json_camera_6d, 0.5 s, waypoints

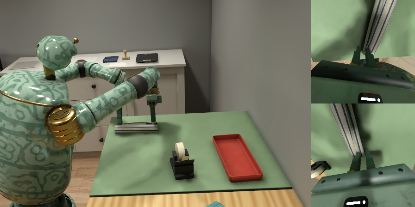R -10 77 1539, 7 100 5, 3 -5 100, 16. L -170 84 1545, 6 100 6, -2 6 -100, 16. Base. Camera 738, -5 -91 -41
{"right": {"position": [-0.010, 0.077, 1.539], "rotation": [-0.997, 0.064, 0.033, 0.030, -0.050, 0.998], "gripper": 0.016}, "left": {"position": [-0.170, 0.084, 1.545], "rotation": [0.998, -0.055, -0.025, -0.022, 0.060, -0.998], "gripper": 0.016}, "base": [0.000, 0.000, 0.000]}

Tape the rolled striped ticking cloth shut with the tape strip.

{"right": {"position": [-0.012, 0.046, 1.547], "rotation": [-0.997, 0.065, 0.033, 0.020, -0.188, 0.982], "gripper": 0.016}, "left": {"position": [-0.172, 0.054, 1.551], "rotation": [0.998, -0.057, -0.028, -0.015, 0.205, -0.979], "gripper": 0.016}, "base": [0.000, 0.000, 0.000]}
